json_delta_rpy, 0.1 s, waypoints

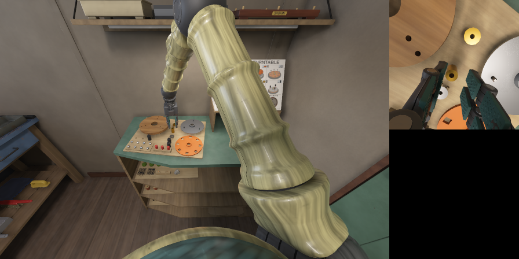R 832 -241 79, 1 1 -100, -31 -95 -1, 33. Camera 126 -39 614, 69 -36 -63, -46 -89 0

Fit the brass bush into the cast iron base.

{"arm": {"position": {"x": 0.7, "y": 0.1, "z": -4.2}, "rotation": {"roll": 0.8, "pitch": -0.5, "yaw": 0.2}}}
